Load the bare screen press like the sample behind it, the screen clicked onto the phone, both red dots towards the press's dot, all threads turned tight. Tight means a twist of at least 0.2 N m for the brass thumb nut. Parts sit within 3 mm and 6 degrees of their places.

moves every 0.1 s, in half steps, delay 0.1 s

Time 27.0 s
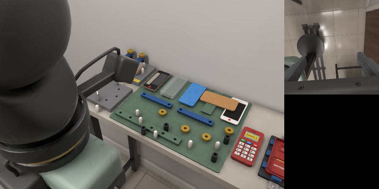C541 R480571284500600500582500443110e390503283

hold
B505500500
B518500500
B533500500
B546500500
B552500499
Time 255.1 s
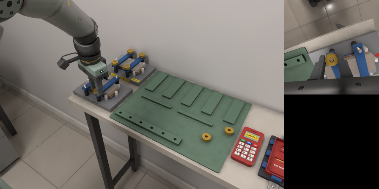C541 R457633410500600500443500583026e445522337

R500500500500614500500
R500500500500614500500
R500500500500614500500
R500500500500614500500
R500500500500614500500
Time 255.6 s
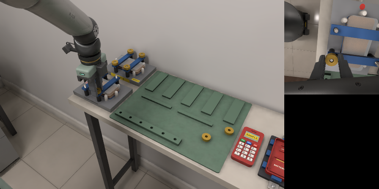C541 R457633410500600500547500588026e435518342

R500500500500614500500
R500500500500614500500
R500500500500614500500
R500500500500614500500
R500500500500614500500
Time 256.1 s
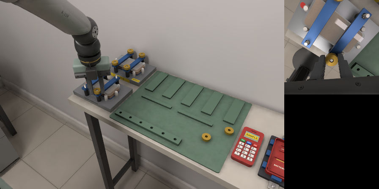C541 R457633410500600500600500500026e427516347

R500500500500614500500
R500500500500614500500
R500500500500614500500
R500500500500616500500
R500500500500616500500
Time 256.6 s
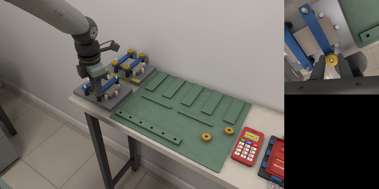C541 R457634410500600500547500412026e420516351

R500500500500614500500
R500500500500616500500
R500500500500612500500
R500500500500584500500e490502507
R500500500500554500500
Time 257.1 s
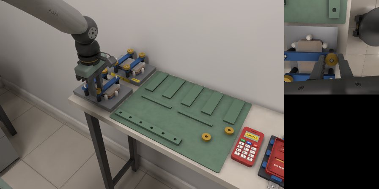C541 R457633410500600500444500417026e414516356

R502500499500542500500
R500500500500540500500
R500500500500500500500
hold
hold
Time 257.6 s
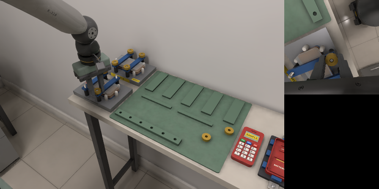C541 R457633410500600500421500438025e413516356

hold
hold
R500500500500500500511
hold
hold
R500490500
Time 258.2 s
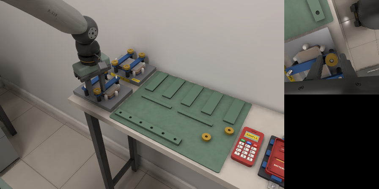C541 R457633410500600500423500436036e413516356

R500476500
R514470492500494500500
R536474482500484500500
R561486469500474500500
R579498459500464500506
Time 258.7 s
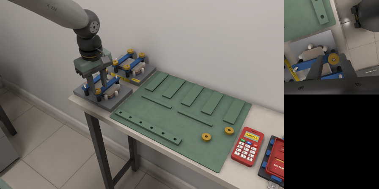C541 R460628408500600500427500432036e414515353

R591506455500460500500
R593508454500460500500
R591510453500460500500
R590510454500460500500
R591510455500462500500
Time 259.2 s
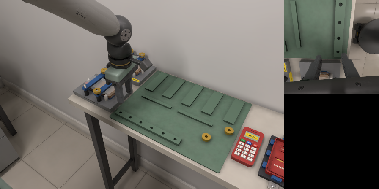C541 R484629396500600500456500410042e427518350

R590512454499462498500
R591512453499460498500
R590512454500460500500
R591512455500460500500
R591514455500460500500
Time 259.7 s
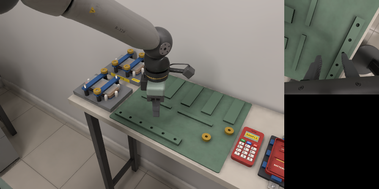C541 R509632383500600500492500400042e443525347

R590514454502460499500
R590516454502460499500
R585516457500464500500
R578518462500466500500
R560516470499474498500
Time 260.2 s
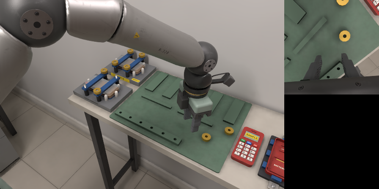C541 R534636371499600500529500404042e460536341

R538514481499484498500
R517508493500492500500
R507504495
hold
hold
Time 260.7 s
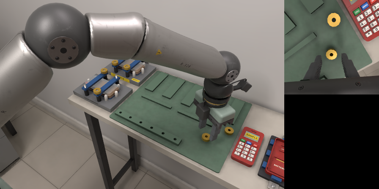C541 R544639366499600500542500409042e466543338

hold
R500502500
R500514500
R500528500
R500530500
R500524500
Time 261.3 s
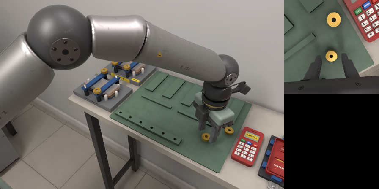C541 R543642366499600500542500409042e467544339

R500514500
hold
hold
R498500501502500499460
R500500500502500499460
